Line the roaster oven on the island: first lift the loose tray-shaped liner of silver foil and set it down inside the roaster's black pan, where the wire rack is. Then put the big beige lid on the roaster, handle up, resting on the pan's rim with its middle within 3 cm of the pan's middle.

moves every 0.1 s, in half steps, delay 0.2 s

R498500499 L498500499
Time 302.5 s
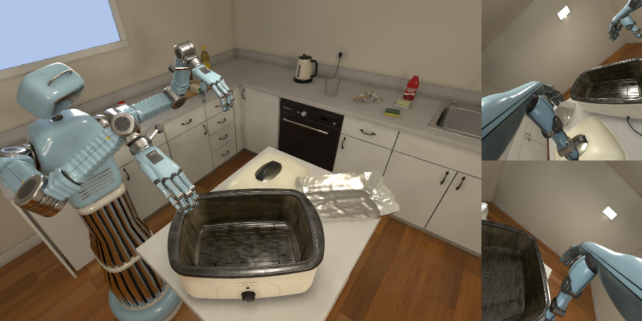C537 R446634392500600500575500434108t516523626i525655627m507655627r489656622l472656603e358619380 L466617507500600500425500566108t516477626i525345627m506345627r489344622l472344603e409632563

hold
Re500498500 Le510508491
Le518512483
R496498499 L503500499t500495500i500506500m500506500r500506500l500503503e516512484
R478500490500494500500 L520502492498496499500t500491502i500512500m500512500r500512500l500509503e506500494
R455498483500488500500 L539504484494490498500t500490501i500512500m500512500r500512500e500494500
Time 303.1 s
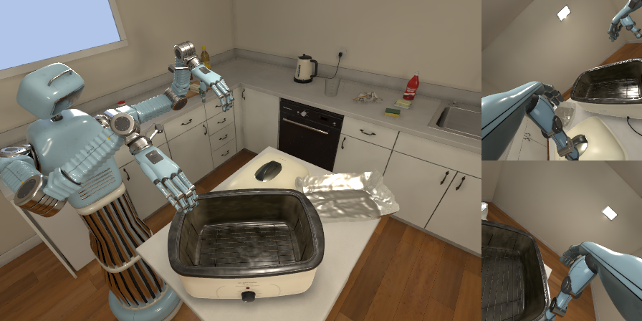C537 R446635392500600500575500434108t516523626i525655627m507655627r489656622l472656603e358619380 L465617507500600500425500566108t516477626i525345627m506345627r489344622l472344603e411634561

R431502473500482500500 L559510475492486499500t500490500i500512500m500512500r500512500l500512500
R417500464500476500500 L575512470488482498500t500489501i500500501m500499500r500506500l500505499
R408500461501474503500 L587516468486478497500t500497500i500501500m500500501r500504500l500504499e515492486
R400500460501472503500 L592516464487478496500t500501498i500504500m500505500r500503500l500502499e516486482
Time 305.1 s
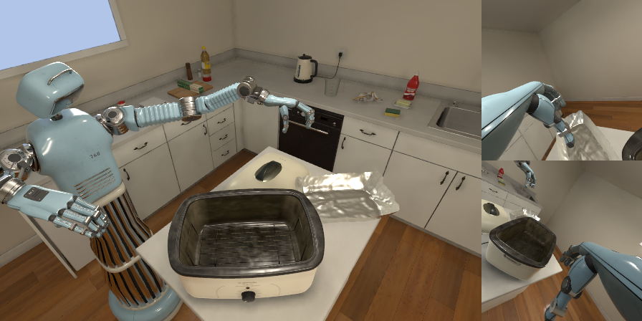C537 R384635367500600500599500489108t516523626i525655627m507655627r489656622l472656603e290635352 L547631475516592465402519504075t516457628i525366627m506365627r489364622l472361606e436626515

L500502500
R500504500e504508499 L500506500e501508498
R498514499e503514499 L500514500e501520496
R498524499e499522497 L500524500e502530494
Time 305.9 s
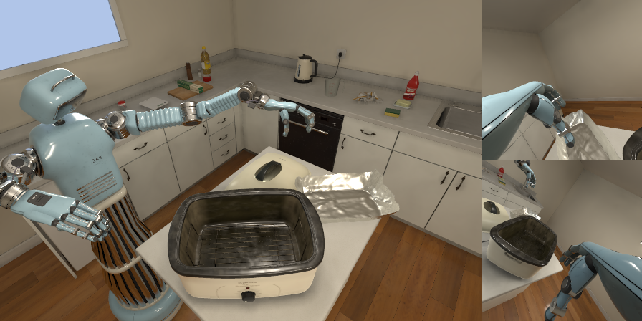C537 R384640367500600500599500489108t516523626i525655627m507655627r489656622l472656603e290640352 L547637475517592465402519504075t516457628i525366627m506365627r489364622l472361606e437633514

R500552500e494544498 L500552500e502554501
R498538499e499534497 L500538500e503542499
R498534499e501532496 L498534499e505540497
R500540500e501536496 L498540499e504544499
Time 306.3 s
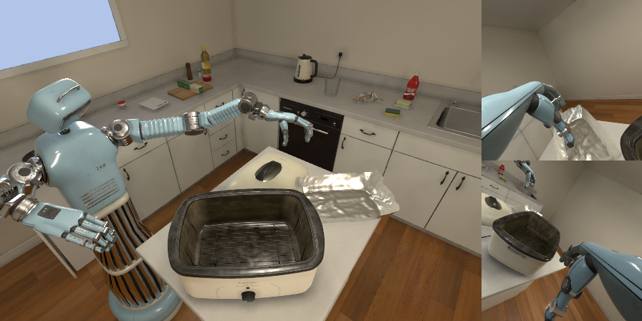C537 R384652367500600500599500489108t516523626i525655627m507655627r489656622l472656603e289652351 L547649475517592465402519503075t516457628i525366627m506365627r489364622l472361606e438648514

R500538500e501536496 L501540498e504542501
R500540500e501536496 L500540500e504544499
R498536499e501534496 L497534501e504542499
R498534499e501532496 L498534499499500502500e504538499
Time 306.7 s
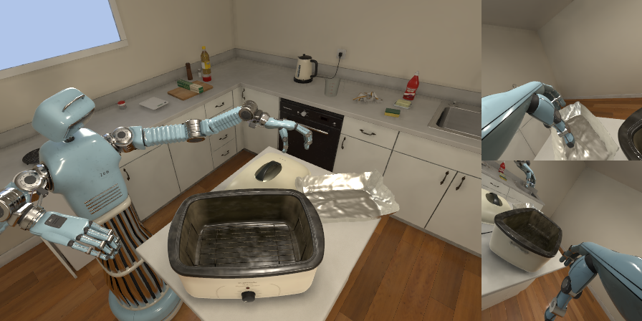C537 R384660366500600500599500489108t516523626i525655627m507655627r489656622l472656603e289659350 L547657475517592466402519503075t516457628i525366627m506365627r489364622l472361606e438655514

R499538502e502536494 L500538500e504542499
R500542500e504540495 L500542500e504550499
R500542500e502540494 L500542500e504550501
R498546499e499540496 L500544500e503552503
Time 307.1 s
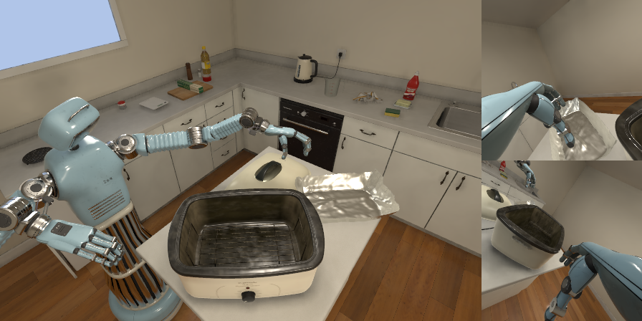C537 R384670367500600500599500489108t516523626i525655627m507655627r489656622l472656603e289669349 L547667475516592465402518503075t516457628i525366627m506365627r489364622l472361606e439668514

R498544499e502540494 L499542502e506552502
R500542500e502540494 L498544499e506552502
R499544502e502540494 L500546500e506552502
R497544501e500540494 L500544500e506552502
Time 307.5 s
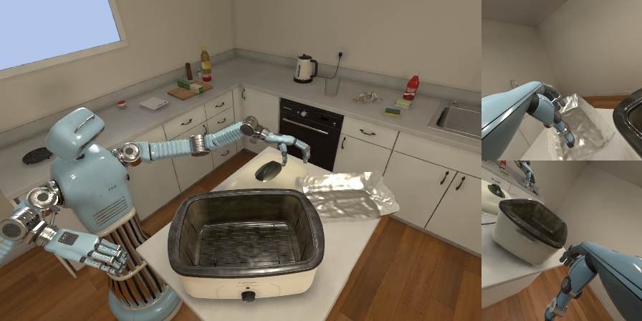C537 R384679366500600500599500489108t516523626i525655627m507655627r489656622l472656603e289678348 L547676475516592465402518503075t516457628i525366627m506365627r489364622l472361606e440679515

R498544499e500538494 L497542501e506552502
R500542500e502536494 L497540501e506552502
R499536502e503534492 L499534502e506548500
R497526501e504528493 L499526502e507542498
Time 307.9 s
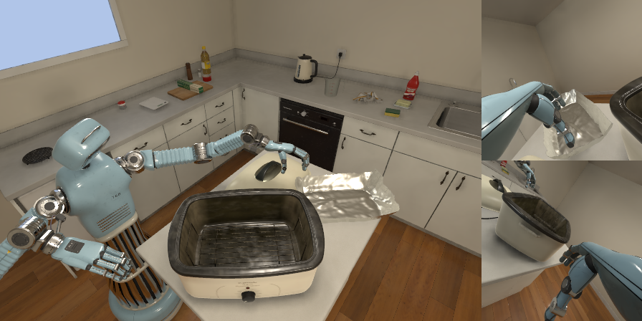C537 R384689366500600500599500489108t516523626i525655627m507655627r489656622l472656603e288687347 L547687475516592465402518503075t516457628i525366627m506365627r489364622l472361606e442691515

R497516501 L497516501e505528497
R497508501 Le501516498
L497498501501500498500
R498502499
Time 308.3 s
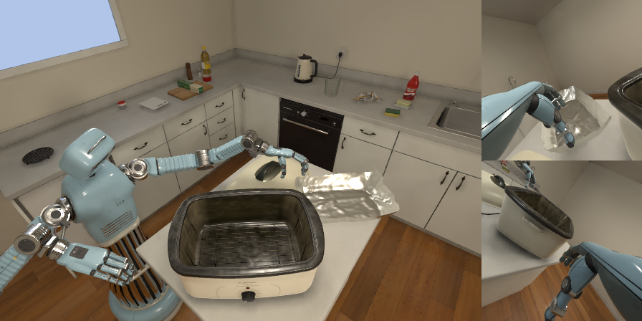C537 R384694367500600500599500489108t516523626i525655627m507655627r489656622l472656603e289691346 L547692475516592465402518503075t516457628i525366627m506365627r489364622l472361606e443697515

hold
hold
L501504498i500501500m500501500r500501500l500502500
L506516494t500497500i500505500m500505500r500505500l500506500
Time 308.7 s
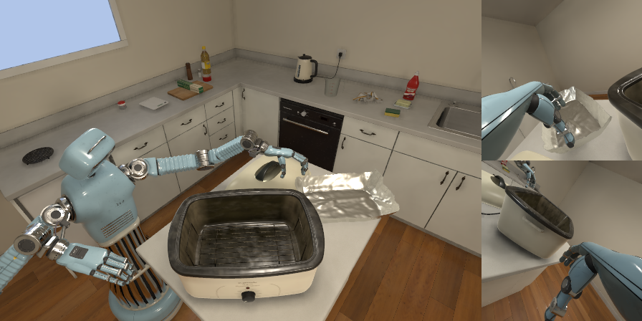C537 R384694367500600500599500489108t516523626i525655627m507655627r489656622l472656603e289691346 L547691475517592466402519503075t516457628i525366627m506365627r489364622l472361606e443697515

L514534490
L522552486t500497500i500505500m500505500r500505500l500505500
R499500502 L527564484498498499500t500496500i500505500m500505500r500505500l500505500
L527572484t500496500i500505500m500505500r500505500l500506500
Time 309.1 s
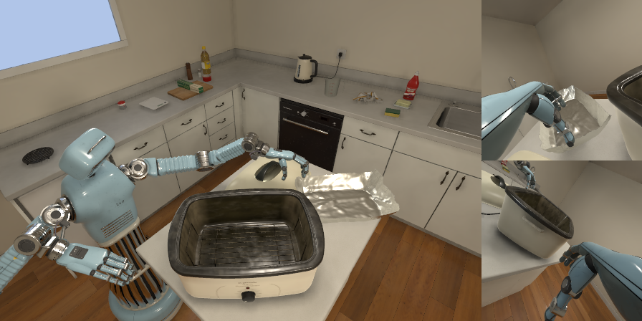C537 R383694367500600500599500489108t516523626i525655627m507655627r489656622l472656603e289691346 L549697474517592466402519503068t516454628i525370627m506370627r489369622l472367606e443700513

L523576487t500496500i500505500m500505500r500505500l500506500
L520572492500500500500t500496500i500505500m500505500r500505500l500506500
L514566496t500496500i500505500m500505500r500505500l500506500
L509556497t500496500i500505500m500505500r500505500l500506500
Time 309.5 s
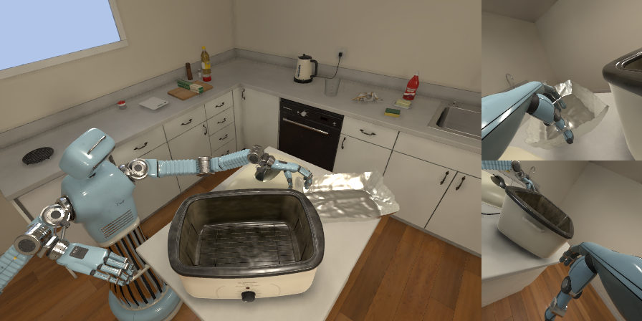C537 R383694367500600500599500489108t516523626i525655627m507655627r489656622l472656603e289691346 L555713471517592465402519503057t516450628i525376627m506376627r489375622l472375606e443706509

L508546501t500496500i500505500m500505500r500505500l500506500
L506534500t500496500i500505500m500505500r500505500l500506500
L504524501t500496499i500505500m500505500r500505500l500506500
L500512500t500497499i500505500m500505500r500505500l500506500
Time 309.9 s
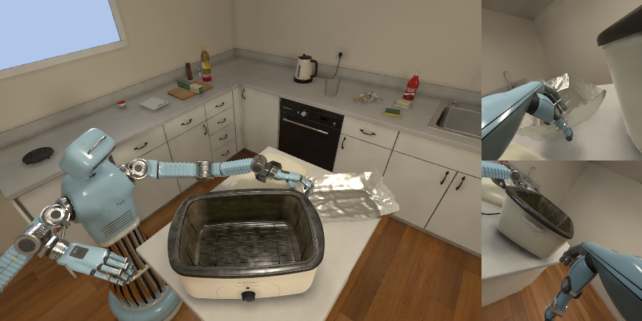C537 R383694367500600500599500489108t516523626i525655627m507655627r489656622l472656603e289691346 L557724470517592465402519503046t516445628i525383627m506382627r489381622l472382606e442709507

Lt500496499i500505500m500505500r500505500l500505500
L500500500t500495500i500505500m500505500r500505500l500505500
Lt500495499i500505500m500505500r500505500l500505500
Lt500495499i500505500m500505500r500505500l500505500
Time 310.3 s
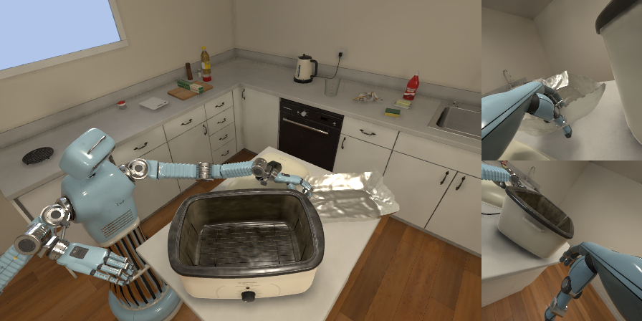C537 R383694367500600500599500489108t516523626i525655627m507655627r489656622l472656603e289691346 L558727470517592465402519503034t517440627i525389627m506388627r489388622l472390606e442710507

Lt500496499i500505500m500505500r500505500l500505500
Lt499495501i500505500m500505500r500505500l500505500
Lt500495500i500505500m500505500r500505500l500505500
Lt500494500i500505500m500505500r500505500l500505500
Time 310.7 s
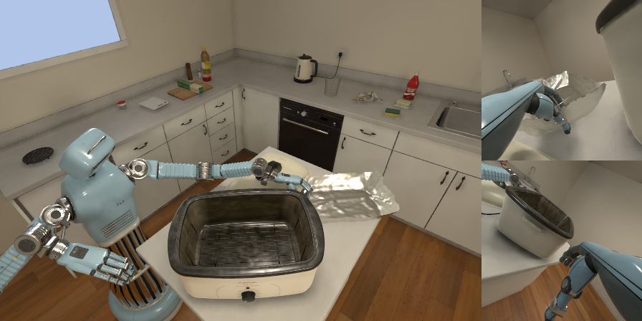C537 R383694367500600500599500489108t516523626i525655627m507655627r489656622l472656603e289691346 L558727470517592465402519503022t517433626i525395627m506395627r489394622l472396606e442710507

Lt500496498i500505500m500505500r500505500l500505500
Li500505500m500505500r500505500
Lt500494500i500505500m500505500r500505500
Li500504500m500505500r500505500
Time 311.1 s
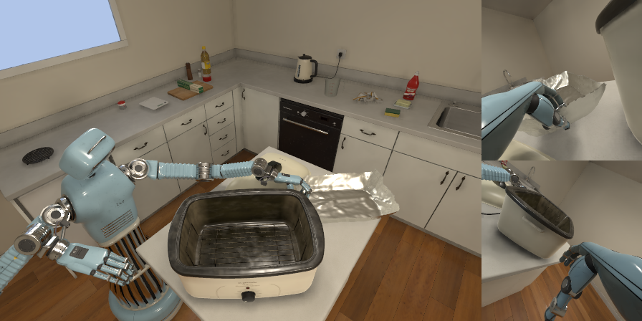C537 R383694367500600500599500489108t516523626i525655627m507655627r489656622l472656603e289691346 L558727470517592465402519503008t516426626i525402627m506401627r489400622l472403606e442710507

Lt500495500
Lt500501500i500505500m500505500r500505500l501504500
Lt500494498
hold
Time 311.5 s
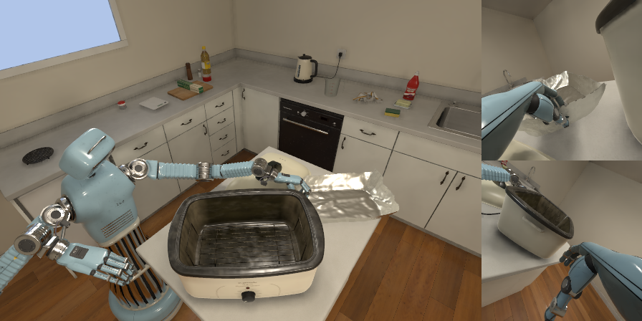C537 R383694367500600500599500489108t516523626i525655627m507655627r489656622l472656603e289691346 L558727470517592465402519503000t516421626i525406627m506407627r489406622l472404606e442710507

hold
Lt500494498i499504498m500502499
Lt501487495i498508497m500504498
Lt502481492i497512495m500506497
